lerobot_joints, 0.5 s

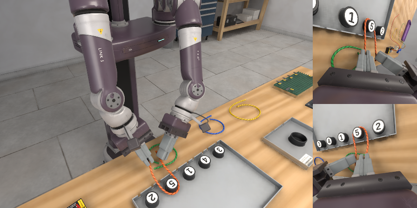R joints 26 31 55 73 -111 -22 -81, 470 -301 63, 33 23 -91, -13 -95 -28, 4. L joints -36 83 -9 77 -80 -30 -60, 479 -246 45, 12 -69 -72, -10 -73 68, 4. Torso joints 774. Camera 745 -523 525, -58 55 -60, 69 72 0
{"right_j1.pos": 25.8, "right_j2.pos": 30.8, "right_j3.pos": 55.2, "right_j4.pos": 73.4, "right_j5.pos": -110.7, "right_j6.pos": -22.0, "right_j7.pos": -81.2, "right_grip.pos": 4, "left_j1.pos": -35.6, "left_j2.pos": 82.9, "left_j3.pos": -8.8, "left_j4.pos": 76.9, "left_j5.pos": -79.8, "left_j6.pos": -30.0, "left_j7.pos": -60.0, "left_grip.pos": 4, "t1.pos": 773.6}

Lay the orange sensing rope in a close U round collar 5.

{"right_j1.pos": 25.6, "right_j2.pos": 29.6, "right_j3.pos": 56.7, "right_j4.pos": 73.5, "right_j5.pos": -109.4, "right_j6.pos": -21.7, "right_j7.pos": -82.4, "right_grip.pos": 0, "left_j1.pos": -35.2, "left_j2.pos": 81.8, "left_j3.pos": -8.2, "left_j4.pos": 78.7, "left_j5.pos": -78.0, "left_j6.pos": -30.4, "left_j7.pos": -62.4, "left_grip.pos": 0, "t1.pos": 773.6}
